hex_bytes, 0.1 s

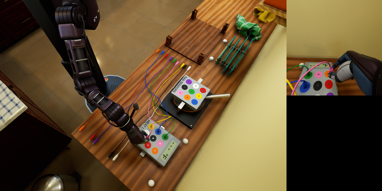R 4 771 184, 48 87 10, 37 -10 -92, 2, tips 13 30 104, 13 51 106, 6 37 55, -9 35 50, -18 35 45. Base. Camera 942, -1 89 46, 100 2 0

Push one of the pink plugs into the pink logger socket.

85A84188D8128D1874FF3800800800800800800800800800800800800800800800800800800
